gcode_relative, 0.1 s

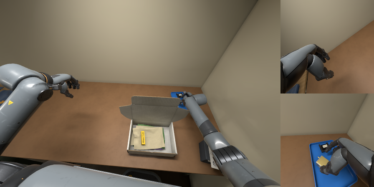R 705 -256 61, 16 42 -90, 88 -47 -6, 33, tips 17 13 124, 27 80 125, 6 44 75, -13 40 67. L 426 407 360, 8 1 -100, -99 -11 -8, 40, tips 17 -19 124, 26 -75 125, 6 -75 125, -15 -75 121. Base. Head 9 49. Camera 127 12 746, 65 10 -75, 15 -99 0

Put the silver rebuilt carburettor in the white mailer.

T1 G91 G1 X0.9 Y1.2 Z-3.1 A0.1 B0.0 C-0.2 S33.6
T2 G91 G1 X0.0 Y0.0 Z0.0 A0.0 B0.0 C0.0 S40.2
